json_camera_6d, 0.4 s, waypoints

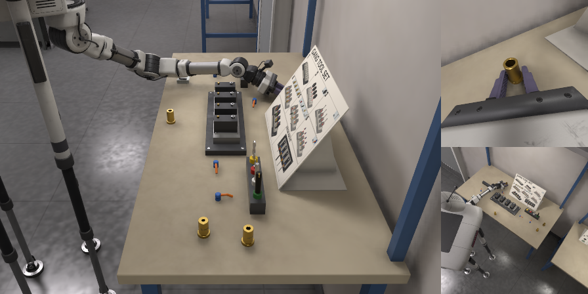R 267 -202 1562, 88 47 5, -26 56 -79, 31. Base. Camera 1610, 0 -82 -57
{"arm": {"position": [0.267, -0.202, 1.562], "rotation": [0.403, -0.679, -0.613, -0.256, 0.560, -0.788], "gripper": 0.031}, "base": [0.000, 0.000, 0.000]}

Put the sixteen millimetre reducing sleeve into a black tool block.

{"arm": {"position": [0.262, -0.220, 1.547], "rotation": [0.443, -0.666, -0.600, -0.256, 0.548, -0.796], "gripper": 0.000}, "base": [0.000, 0.000, 0.000]}
